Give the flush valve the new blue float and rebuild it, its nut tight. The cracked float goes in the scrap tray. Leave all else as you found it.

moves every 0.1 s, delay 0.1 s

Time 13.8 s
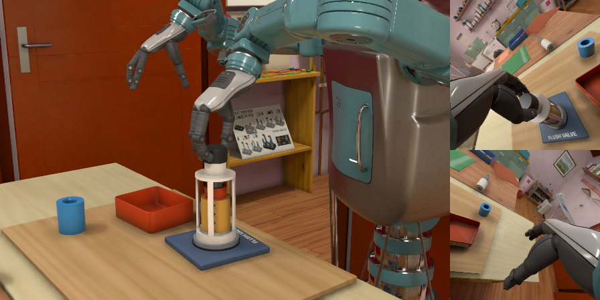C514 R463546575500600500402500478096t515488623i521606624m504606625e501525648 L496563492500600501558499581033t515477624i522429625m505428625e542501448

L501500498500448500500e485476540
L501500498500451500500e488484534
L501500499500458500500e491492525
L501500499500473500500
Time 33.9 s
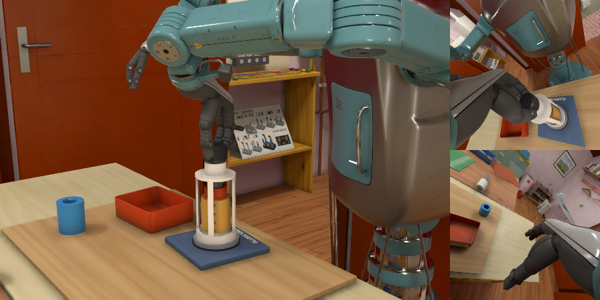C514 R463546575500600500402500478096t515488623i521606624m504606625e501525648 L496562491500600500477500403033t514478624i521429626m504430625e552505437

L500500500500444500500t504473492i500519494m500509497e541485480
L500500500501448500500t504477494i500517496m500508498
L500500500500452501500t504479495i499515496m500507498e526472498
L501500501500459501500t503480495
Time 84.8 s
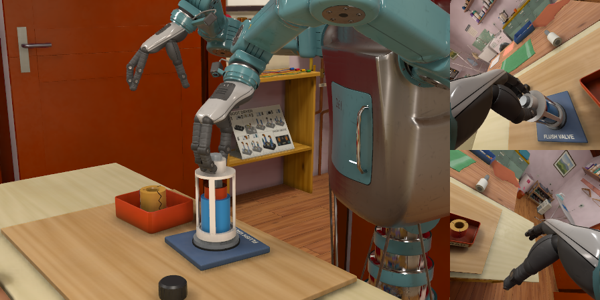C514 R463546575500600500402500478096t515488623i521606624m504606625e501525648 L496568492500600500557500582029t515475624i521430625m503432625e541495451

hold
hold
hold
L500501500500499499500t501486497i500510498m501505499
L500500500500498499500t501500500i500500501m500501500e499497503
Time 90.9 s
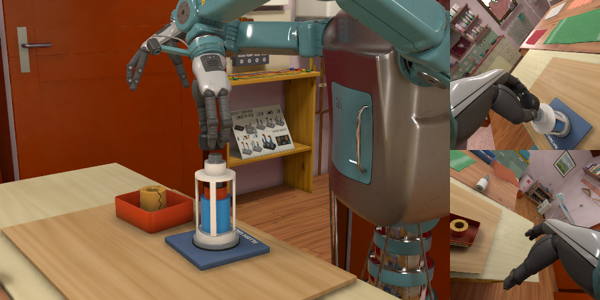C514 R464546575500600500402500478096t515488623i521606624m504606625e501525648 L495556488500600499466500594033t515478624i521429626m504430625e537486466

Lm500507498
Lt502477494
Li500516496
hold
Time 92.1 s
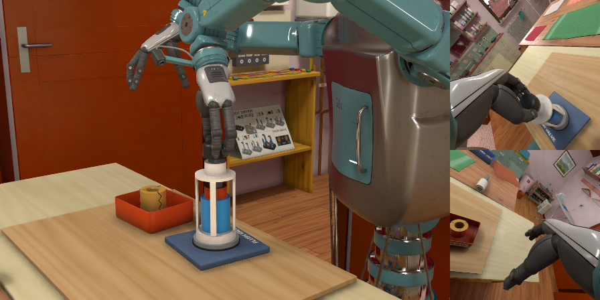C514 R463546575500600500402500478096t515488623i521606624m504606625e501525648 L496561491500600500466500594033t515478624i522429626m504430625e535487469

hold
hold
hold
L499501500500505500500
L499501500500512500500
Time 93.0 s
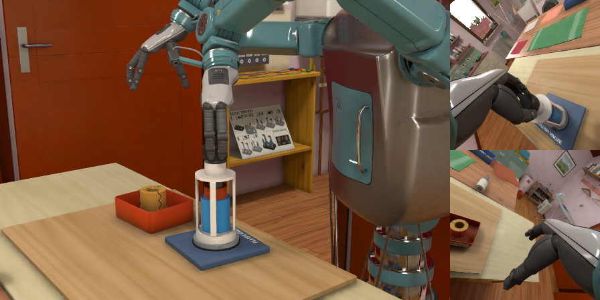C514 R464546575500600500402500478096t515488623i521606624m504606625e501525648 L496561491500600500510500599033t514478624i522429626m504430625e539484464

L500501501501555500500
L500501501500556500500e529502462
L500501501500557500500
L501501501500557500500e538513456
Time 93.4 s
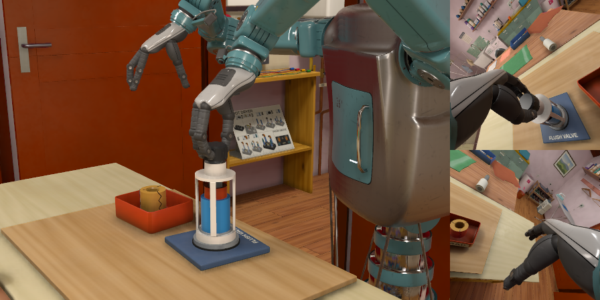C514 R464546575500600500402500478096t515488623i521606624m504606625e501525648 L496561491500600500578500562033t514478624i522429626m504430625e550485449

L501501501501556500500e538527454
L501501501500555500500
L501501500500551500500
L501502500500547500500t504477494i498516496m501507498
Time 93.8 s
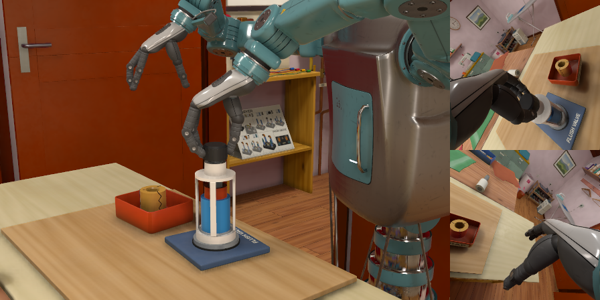C514 R464546575500600500402500478096t515488623i521606624m504606625e501525648 L496562492500600500599500489033t514478624i522429626m504430625e565495433

L501502500501543500500
L501501500501541500500e506522490
L500501500500540500500e498531491
Re500500501 L500501500500543500500e490537494
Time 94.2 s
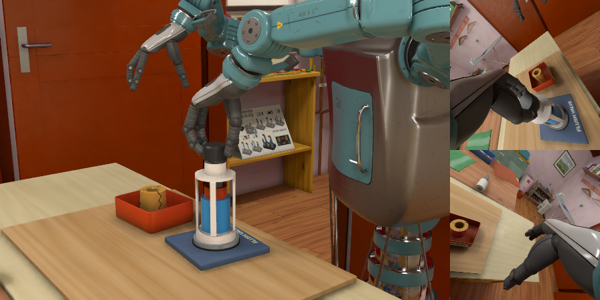C514 R464546575500600500402500478096t515488623i521606624m504606625e501525648 L496562491500600500581500441034t515478624i520429626m504430625e568501429

L501501499500546499500t503476493i500517495e483533500
L501501499500549499500
L501501500500553499500
L501501500500556500500t501475493i499519495m500508498
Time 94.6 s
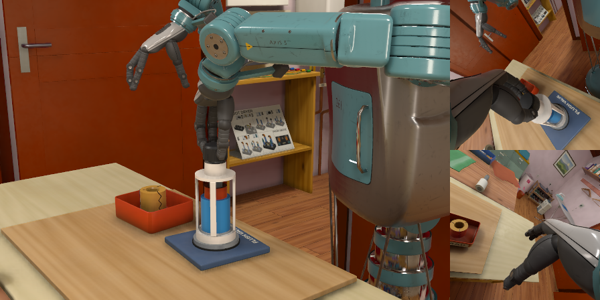C514 R463546575500600500402500478096t515488623i521606624m504606625e501525648 L496562491500600500527500404033t516478624i521429626m504430625e562513429

L501501499500557500500t501474492e459504527
L501501499500556500500m501508497
L500501499499556500500t502475493e460497536
L500501500499556500500i499518495
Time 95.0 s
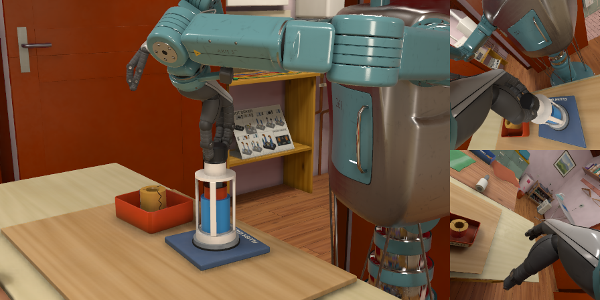C514 R463546575500600500402500478096t515488623i521606624m504606625e501525648 L496562491500600501441501419033t515478624i521429626m504430625e542516443

L500501500499556500500e470492537
L499501500499554500500e477483535
L499500500499548501500e484473531
L500500499499535501500t501485497i500511498m500504499e491478521
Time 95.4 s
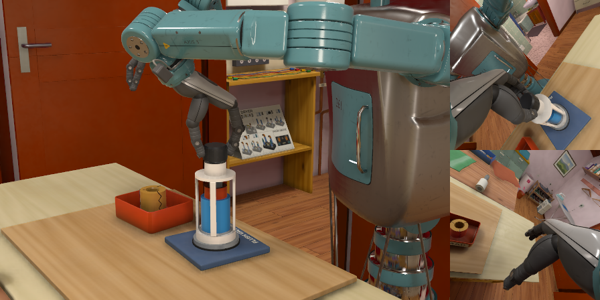C514 R463546575500600500402500478096t515488623i521606624m504606625e501525648 L496562491500600501402500482033t515478624i521429626m504430625e532510457

L500500499500517500500t500498500i500502500m500501500
L500500499500504500500t500501500i500499500m500499500
L500500499500498500500t500501500i500499500m500498500
L500500500499496500500t500501500i500498500m500498500
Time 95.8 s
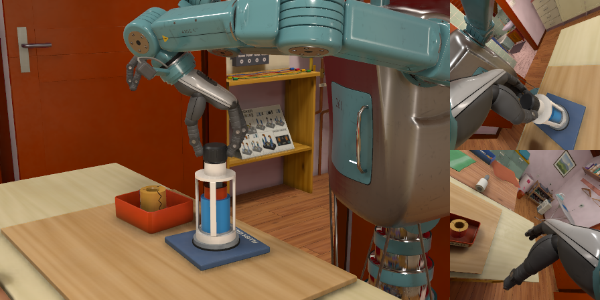C514 R463546575500600500402500478096t515488623i521606624m504606625e501525648 L496562491500600501400500497037t515480624i521428626m504429625e531507460

L499500500500493500500t500502500i500498500m500497500
L500500500500486500500t500506500i500493500m500493500
L500500500500474500500
L501501500500462500500t500503500e515499479
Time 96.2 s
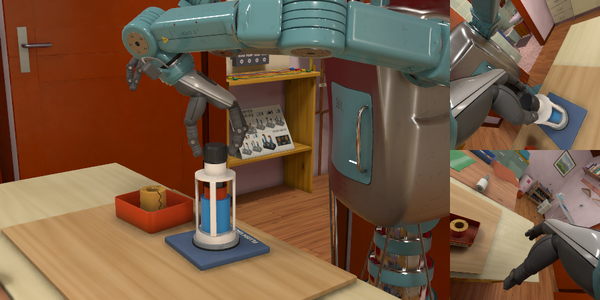C514 R463546575500600500402500478096t515488623i521606624m504606625e501525648 L496562491500600500402500481046t515484624i521423626m504423625e531508459

L501501500500452500500
L501500500500446500500e528497466
L500499500500444500500
L500499500500444500500e538495465
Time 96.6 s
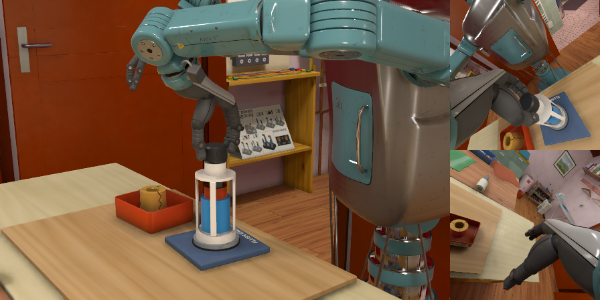C514 R463546575500600500402500478096t515488623i521606624m504606625e501525648 L496562491500600499437500422050t515486624i521420626m504421625e539508448

L500499500500444501500
L501500500500444501500e543489473
L500500501501444501500
L500500501501446501500e536480487
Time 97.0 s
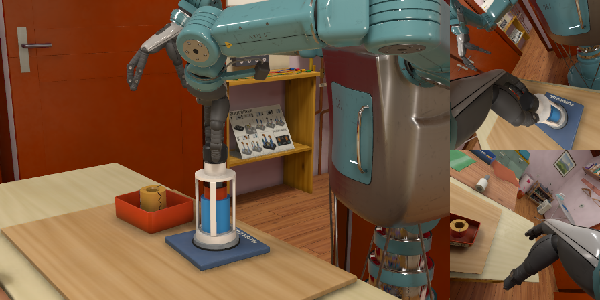C514 R464546575500600500402500478096t515488623i521606624m504606625e501525648 L496562491500600499513499401050t515486624i521420626m504421625e555505435

L500499501501452500500
L500499501501458500500
L500500501501462500500
L500500501501465500500e506468514
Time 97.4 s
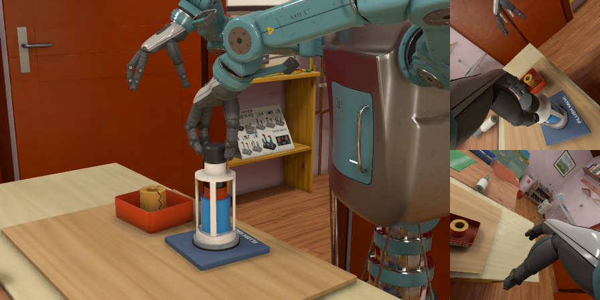C514 R464546575500600500402500478096t515488623i521606624m504606625e501525648 L496562491500600500571500430050t515486624i521420626m504421625e567495432

L500499501500467500500e501479511
L500500501500466500500e496496504
L499500500500461500500e489509500
L498500499500456500500e480515501
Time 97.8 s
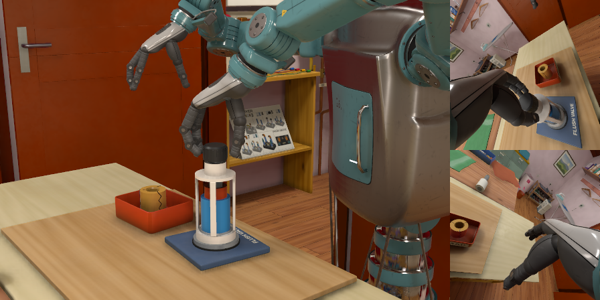C514 R464546575500600500402500478096t515488623i521606624m504606625e501525648 L497562492501600500596499472050t515486624i521420626m504421625e568487436

L497499500500451501500e470511510
L498499500500447501500
L499500500500444500500
L499500500500443500500e461486541
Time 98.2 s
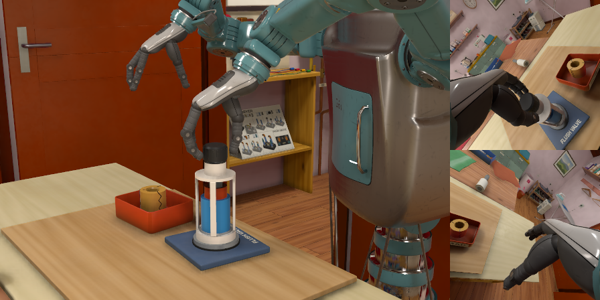C514 R463546575500600500402500478096t515488623i521606624m504606625e501525648 L496562491500600500591500541050t515486624i521420626m504421625e557490440

L499500500500443500500
L499500499499444500500t500498500i500501500m500501500e468495541
L500501499500444499500t501496500i500502500
L500500500500444500500t501492499i500505499m500503499
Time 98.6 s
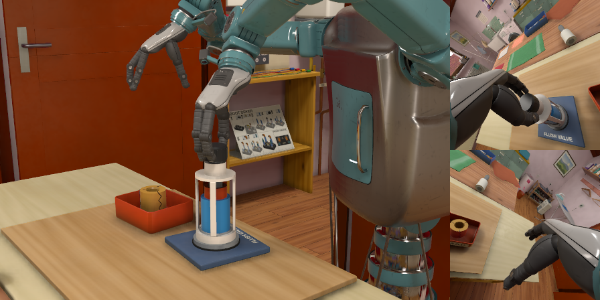C514 R463546575500600500402500478096t515488623i521606624m504606625e501525648 L495562491500600500533500595049t515485624i521421626m504421625e542487457

L500500500500451500500t500499500i500502500m500501500e482507524
L500500500499462500500
L500500499499477500500i500499500e494500512
L500500499500490500500
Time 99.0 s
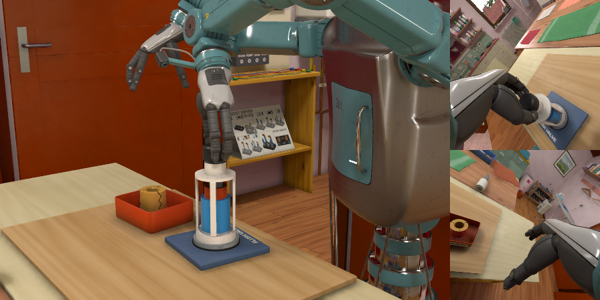C514 R463546575500600500402500478096t515488623i521606624m504606625e501525648 L495562491500600500467500594045t515483624i521423626m504422625e534489468

Lt500501500
hold
hold
L500500500500502500500t500496500i500503500m500504500
L500500500500504500500t500495500i500505500m500505500
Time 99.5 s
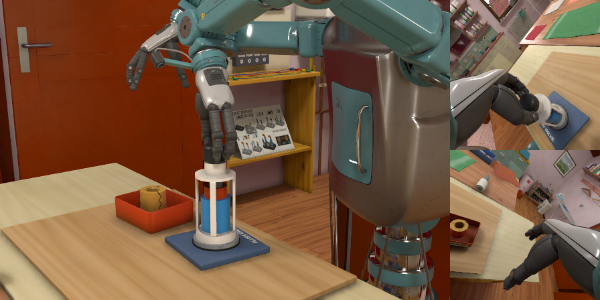C514 R463546575500600500402500478096t515488623i521606624m504606625e501525648 L495562491500600500465500594046t515484624i521423625m504422625e534489468

L500500500500513500500t500495500i500505500m500505500
L500500500500524500500t500496500i500505500m500505500
L500500500500539500500t500501500i500502500m500505500e513490487
L500500501500550500500t501486497i500509498m500504498
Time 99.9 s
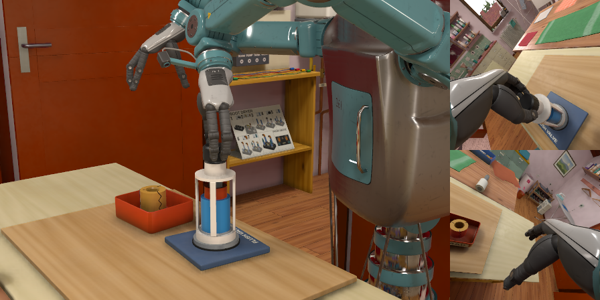C514 R463546575500600500402500478096t515488623i521606624m504606625e501525648 L495562491500600500483500599037t515480625i521428626m504428626e535488466

L501500501500556500500t502471491i500517495m500508497
L501500501500557500500t504460484i499524492m501512495e528499464
L501500500500557500500t503462485
L501500500500557500500t503462485i499525491m501514495e537510456
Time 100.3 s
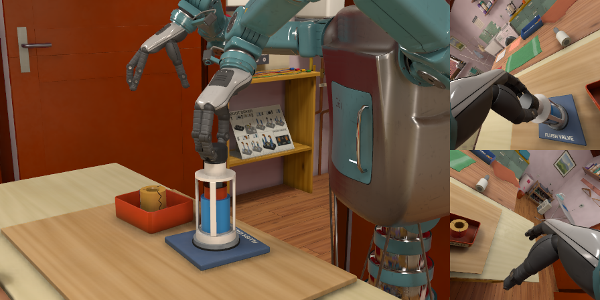C514 R463546575500600500402500478096t515488623i521606624m504606625e501525648 L495562492500600500556500583033t516477624i521430625m504429625e544485455

L501500499501557500500t503463486i499525492
L501500499501556500500t502466488i499523493m500513496e541520460
L501500499501552500500t502469490i499520494m500511497
L501500499500547500500t501473491i500518495m501510497
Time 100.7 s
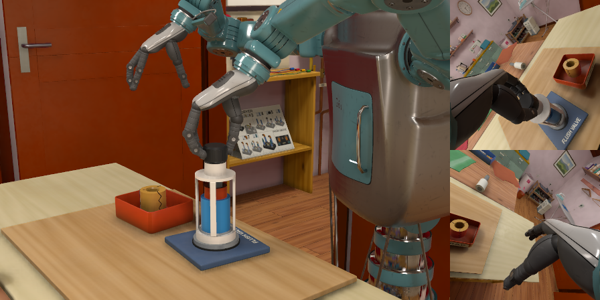C514 R463546575500600500402500478096t515488623i521606624m504606625e501525648 L496562492500600500600500506033t516477624i521429625m504429625e563493435

L500500499500544500500t500476493i500516496m501509497
L500500499500541500500t500478494i500515496
L499500499501540500500t501479494e502526490
L499500499500541500500i499514496m500509497e494533492
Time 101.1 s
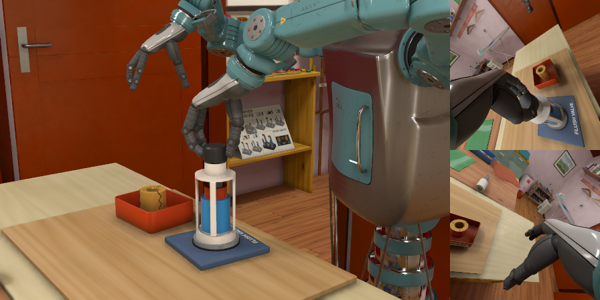C514 R464546575500600500402500478096t515488623i521606624m504606625e501525648 L496562492500600500588500453033t515477624i522429625m504428625e568498430

L500500499500544500500t501477494
L500500499500547500500t501473492i499517495m501510497
L499500499500551500500t501471491i499519495m501511497
L499500499500555500500t502470490
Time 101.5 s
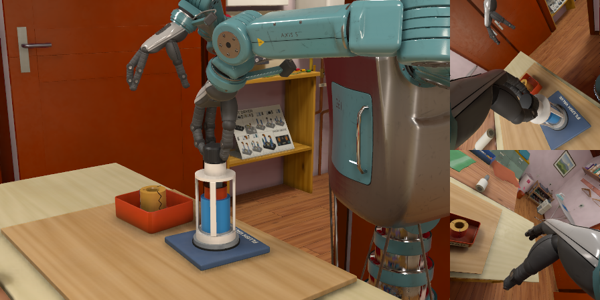C514 R464546575500600500402500478096t515488623i521606624m504606625e501525648 L496562491500600500545500410033t516478624i521430625m504429625e564509429

L499500499500558500500e459506525
L499500500499559500500t501471491
L499500500499559500500
L499500500499558500500t501473492i499518495m500510497e461501538
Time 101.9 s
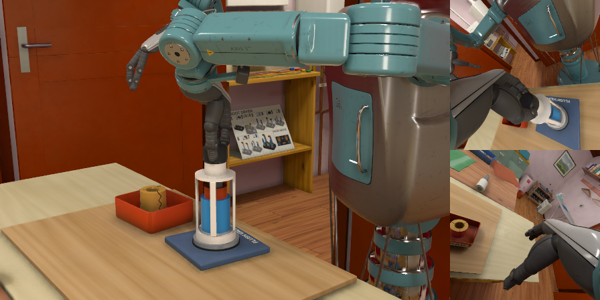C514 R464546575500600500402500478096t515488623i521606624m504606625e501525648 L496562491500600501467501406033t516477624i522429625m504429626e548513438

L499500500499558500500t501475493i499516496
L499500500499557500500t501476493m500509497e471492538
L499500501499551500500t500477494i499515496e480483533
L499500501498542500500t500483496i499511497m500506498e487477528
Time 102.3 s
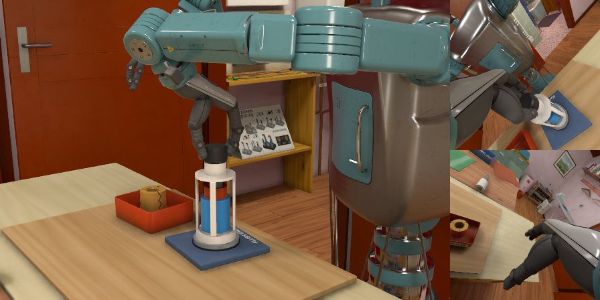C514 R463546575500600500402500478096t515488623i521606624m504606625e501525648 L496562491500600502405501469033t516478624i522430625m504429625e532511456

L500500500498524500500t500494499i500504499m500502499
Lt500501500i500499500m500499500
L500500500499499500500i500499500
L500500500499497500500t499501500i500498500m500498500
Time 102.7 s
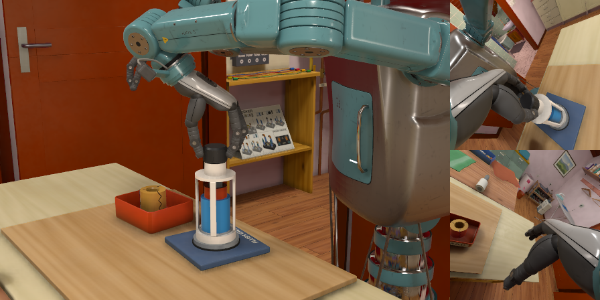C514 R463546575500600500402500478096t515488623i521606624m504606625e501525648 L496562491501600501400501497036t517479624i522429625m504428625e531508460

L500500500499494500500t499502500i500498500m500497500
L500500500499490500500t499505500i500495500m500494500
L500500500500478500500t499507500i499493500m500494500e505499491
L500500499500465500500t499505500i499495500
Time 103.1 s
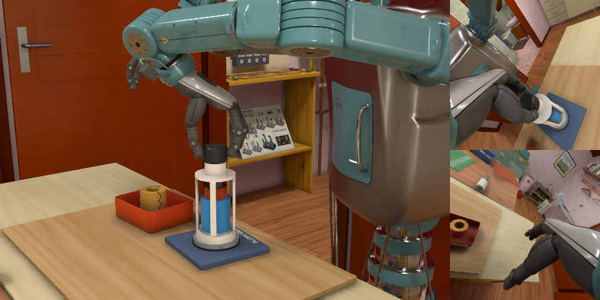C514 R463546575500600500402500478096t515488623i521606624m504606625e501525648 L496562491500600500401500488042t516482624i522425625m504424626e531508459

L500500499500454500500t500502500
L501500500500448500500e527497467
L501499500500445500500
L501499500500444500500t500499500e538494464
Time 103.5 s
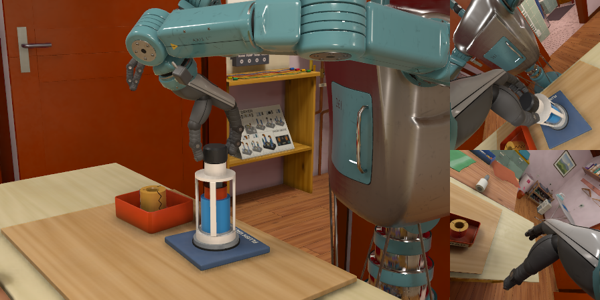C514 R463546575500600500402500478096t515488623i521606624m504606625e501525648 L496562491500600500432500426051t516486624i521421625m504420626e542507445

L501500500500444500500
L500500501500444500500e543490472
L500500501500444500500
L500500501500445501500e538482484
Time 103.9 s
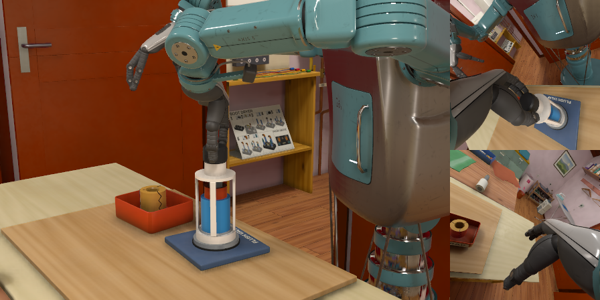C514 R463546575500600500402500478096t515488623i521606624m504606625e501525648 L496562491501600499507499400050t516486624i521421625m504420626e558503434

L501499501501450501500
L501499501501456501500e522470502
L499500501501460500500
L499499500501464500500e507464516
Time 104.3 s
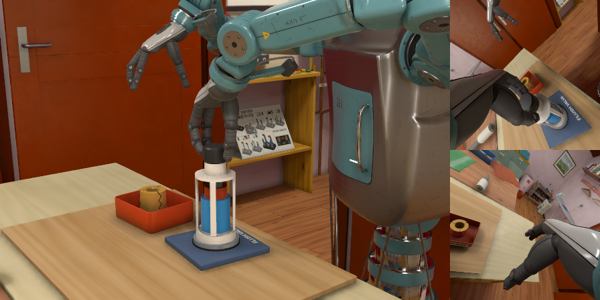C514 R464546575500600500402500478096t515488623i521606624m504606625e501525648 L496562491500600499563500423050t516486624i521421625m504420626e567495432

L500499501501467500500e502474514
L501500501500469499500e498489507
L499501500500465499500e492504501
L498500500500458500500e484515499
